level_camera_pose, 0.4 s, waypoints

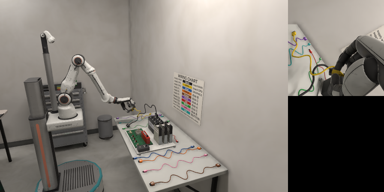R -113 653 1648, 59 80 -12, 74 -47 49, 0, tips 25 52 154, 26 80 157, 9 64 89, -15 60 80, -31 60 72. Base. Camera 814, 0 29 96, 100 1 0
R472663662559580488574453549000t500500500i500500500m500500500r500500500l500500500 B500500500

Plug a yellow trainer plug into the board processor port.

R483674641552567447584470545000t501514493i503484491r500500501l501500500
